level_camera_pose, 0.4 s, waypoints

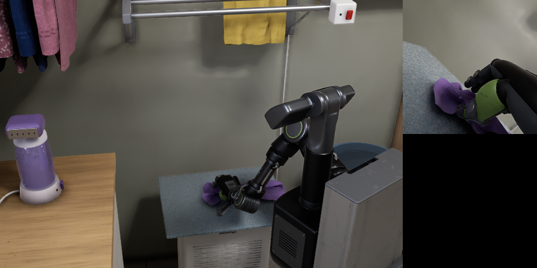R 56 1092 1479, -22 81 54, -30 -58 75, 34, tips 16 24 113, 25 74 114, 7 76 114, -12 47 64, -26 44 58. Camera 1149, 0 50 87, 100 1 0
R514773620478581554470442575034t500500500i500500500m500500500r500500500l500500500

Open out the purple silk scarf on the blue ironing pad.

R512768626479582554470442576034i500501500
